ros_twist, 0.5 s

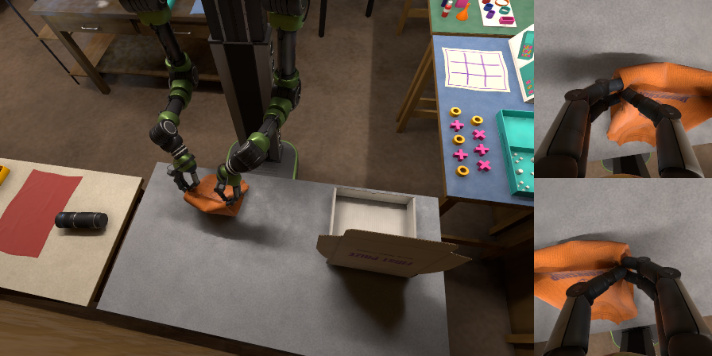R 499 -120 936, 47 -3 -88, -19 -98 -7, 0, tips 0 -4 141, 12 7 144, -12 7 145. L 530 41 936, 45 -14 -88, -19 -98 6, 0, tips 0 5 141, 12 -7 144, -12 -8 144. Base. Camera 941 346 1943, -45 -15 -88, -15 98 -9

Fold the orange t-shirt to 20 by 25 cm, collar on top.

right_twist: {linear: {x: 0.028, y: 0.026, z: 0.096}, angular: {x: -0.03, y: -0.30, z: 0.22}}
right_gripper: {position: 0.000}
right_thumb: {thumb_x: 0.000, thumb_y: 0.000, thumb_z: 0.000}
right_index: {index_x: 0.000, index_y: 0.000, index_z: 0.000}
right_middle: {middle_x: 0.000, middle_y: 0.000, middle_z: 0.000}
left_twist: {linear: {x: -0.009, y: 0.029, z: 0.095}, angular: {x: -0.03, y: -0.29, z: 0.25}}
left_gripper: {position: 0.000}
left_thumb: {thumb_x: 0.000, thumb_y: 0.000, thumb_z: 0.000}
left_index: {index_x: 0.000, index_y: 0.000, index_z: 0.000}
left_middle: {middle_x: 0.000, middle_y: 0.000, middle_z: 0.000}
cmd_vel: {linear: {x: 0.000, y: 0.000}, angular: {z: 0.000}}
